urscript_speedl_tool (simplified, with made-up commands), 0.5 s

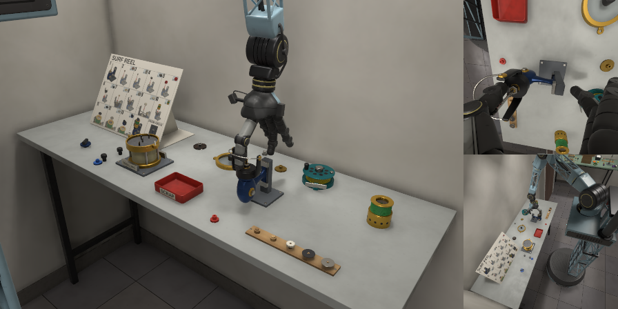R 67 478 982, -7 99 -9, 61 11 79, 125, tips 0 -78 175, 30 123 158, 0 70 178, -30 123 159. Base. Camera 619, 0 44 90, 100 0 0

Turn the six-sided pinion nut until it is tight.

speedl(in_tool([0.062, 0.035, -0.009, 0.07, -0.07, -0.56]), a=5)
rq_move(53)
set_thumb([0.000, 0.008, 0.001])
set_index([0.000, 0.000, 0.000])
set_middle([0.000, 0.000, 0.000])
set_ring([0.000, 0.000, 0.000])
set_base([0.000, 0.000, 0.000])
